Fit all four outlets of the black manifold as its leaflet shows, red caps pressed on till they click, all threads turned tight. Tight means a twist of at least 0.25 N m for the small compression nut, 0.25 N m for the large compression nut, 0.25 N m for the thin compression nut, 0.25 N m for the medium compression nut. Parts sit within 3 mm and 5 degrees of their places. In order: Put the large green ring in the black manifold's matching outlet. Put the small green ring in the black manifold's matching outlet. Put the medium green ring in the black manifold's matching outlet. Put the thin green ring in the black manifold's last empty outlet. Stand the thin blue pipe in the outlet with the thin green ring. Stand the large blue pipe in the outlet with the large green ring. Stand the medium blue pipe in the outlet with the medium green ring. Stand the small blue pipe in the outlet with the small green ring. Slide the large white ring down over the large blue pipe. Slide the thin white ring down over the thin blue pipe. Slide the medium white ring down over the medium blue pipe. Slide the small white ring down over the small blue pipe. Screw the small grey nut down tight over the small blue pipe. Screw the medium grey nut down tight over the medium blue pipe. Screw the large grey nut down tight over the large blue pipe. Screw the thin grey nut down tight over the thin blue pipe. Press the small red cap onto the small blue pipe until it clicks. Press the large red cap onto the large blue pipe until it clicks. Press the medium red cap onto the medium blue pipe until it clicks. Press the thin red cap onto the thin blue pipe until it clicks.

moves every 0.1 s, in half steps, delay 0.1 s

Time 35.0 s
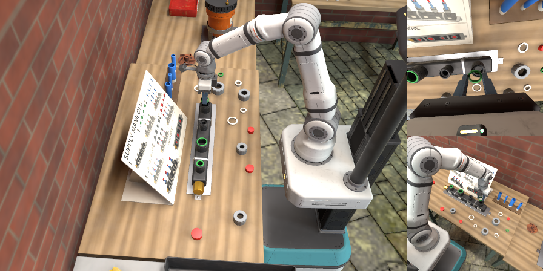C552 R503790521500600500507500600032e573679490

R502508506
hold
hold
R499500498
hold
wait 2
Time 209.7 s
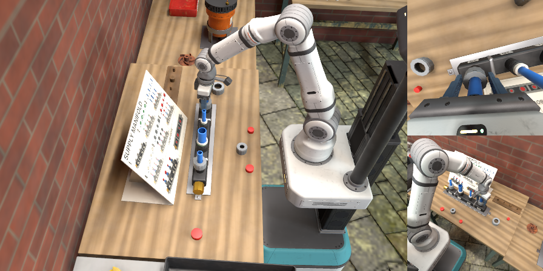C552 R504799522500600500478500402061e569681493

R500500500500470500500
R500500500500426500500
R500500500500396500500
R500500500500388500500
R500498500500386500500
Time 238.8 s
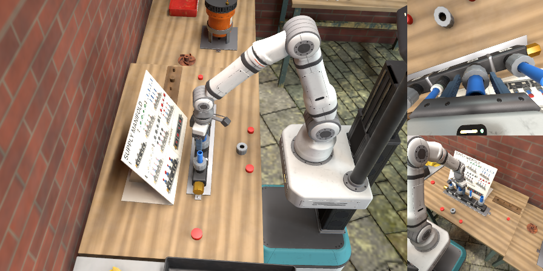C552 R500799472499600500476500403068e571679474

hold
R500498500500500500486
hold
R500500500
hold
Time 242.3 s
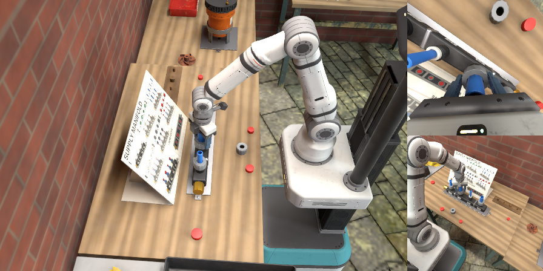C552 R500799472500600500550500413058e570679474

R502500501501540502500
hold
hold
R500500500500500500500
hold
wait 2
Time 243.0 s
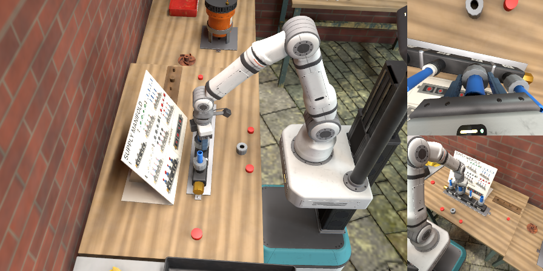C552 R500799472499600500523500403058e570679474

R500500500500500500510
hold
hold
hold
R500498500500494500500
R501500502502456499500
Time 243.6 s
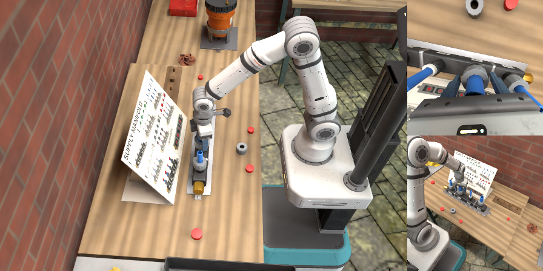C552 R500799472499600500523500403068e570679474

R502500501502412499500
R502500499502388499500
R500500500500382500500
R500500500500382500500
R500500500502382499500
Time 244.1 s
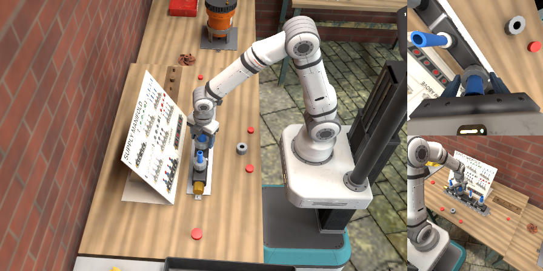C552 R500799472499600500588501453068e570679474

R500500500502382499500
R500500500502382499500
R501500502500384500500
R500498500500382500500
R500498500502382499500
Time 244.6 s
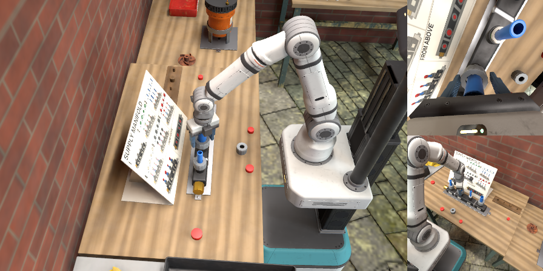C552 R500799472499600500584501555068e570679474

R500500500502382499500
R500500500501382498500
R500500500501382498500
R500500500502382499500
R502500499500382500500
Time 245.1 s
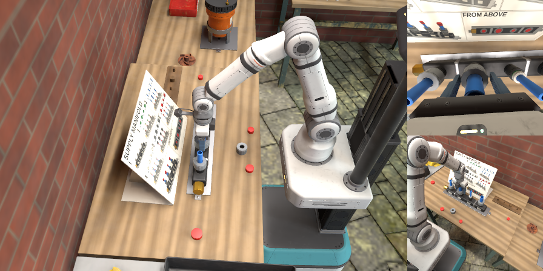C552 R500799472499600500491500600068e570679474

R500500500500382500500
R500500500502384499500
R500500500502384499500
R500498500502382499500
R500498500500382500500
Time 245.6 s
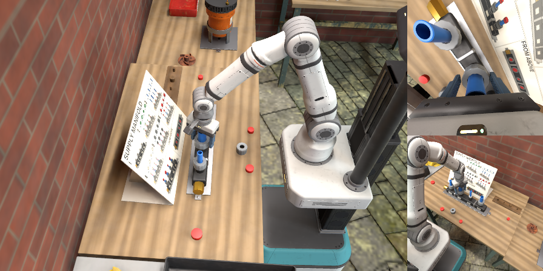C552 R500799472499600500409499541068e570679474

R500500500500382500500
R501500502502382499500
R500500500502382499500
R500500500500382500500
R500500500500388500500
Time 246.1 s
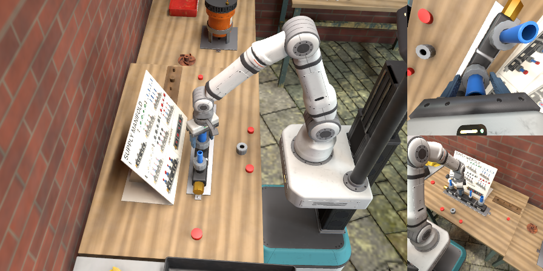C552 R500799472499600500421500439068e570679474

R500500500500426500500
R500500500500470500500
R500500500500494500500
hold
R502498499500500500486
hold
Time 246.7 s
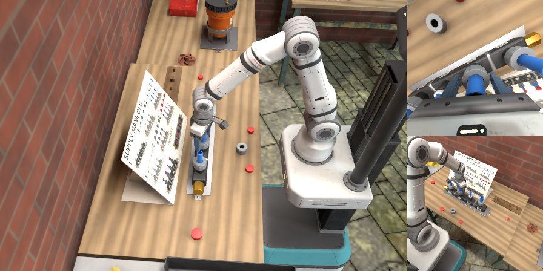C552 R500799472499600500455500411068e570679474

R500500500
hold
hold
hold
R501500504500506500495
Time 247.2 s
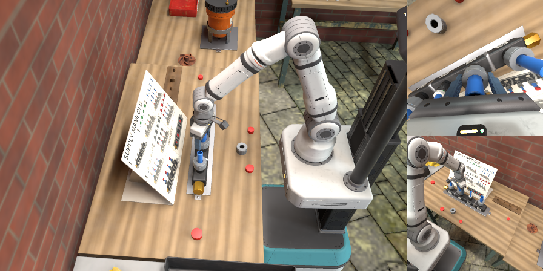C552 R500799472499600500455499411058e570679474

R501500504500544500500
R501500504500588500500
R501500504500612500500
R501500504498618501500
R501500504498620501500
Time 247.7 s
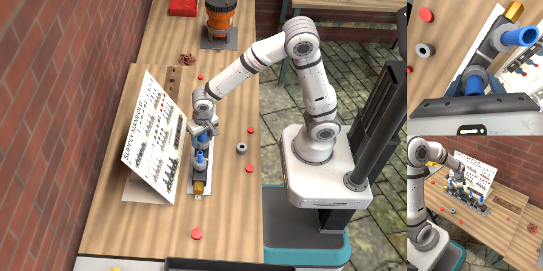C552 R500799472499600500411500454058e570679474

R503500503498620501500
R503500503501620502500
R503500505501618502500
R503500505501618502500
R505500505501620502500
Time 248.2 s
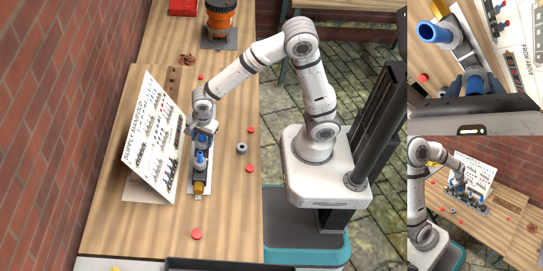C552 R500799472499600500417500555058e570679474

R505500503500620500500
R505500503500620500500
R505500503500618500500
R505500503498618501500
R507500502498620501500
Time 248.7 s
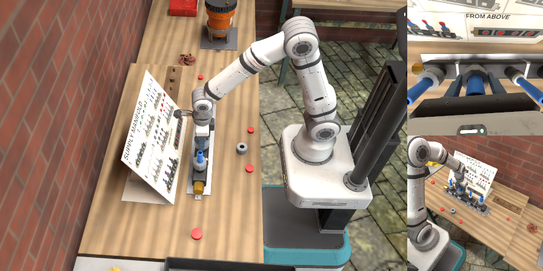C552 R500799472499600500509500600058e570679474

R506500500498620501500
R506500500498618501500
R506500500498616501500
R504500499496602501500
R504500499497582503500
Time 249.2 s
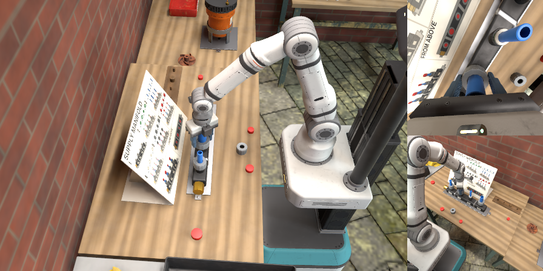C552 R500800472500600501591500542058e569679474

R504500499499572502500
R504500499499570502500
R504500499499570502500
R500500500500500500500
hold
